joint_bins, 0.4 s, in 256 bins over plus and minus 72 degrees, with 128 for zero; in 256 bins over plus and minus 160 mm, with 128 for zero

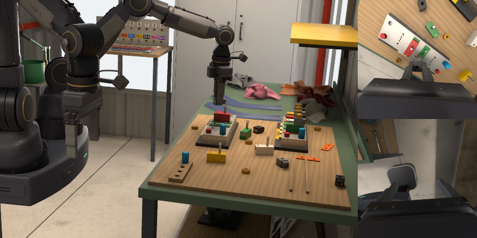R joints 86 -22 59 121 1 61 -23, 296 -315 204, 0 0 -100, -8 -100 0, 110. L joints 19 39 -1 62 -19 74 10, 548 437 150, -1 0 -100, 43 -90 0, 23. Torso joints 540. Base. Camera 626 -1330 562, -12 96 -27, 99 13 4

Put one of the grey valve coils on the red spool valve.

128 128 128 128 128 128 128 255 134 137 135 105 124 141 80 44 128 128 128 128
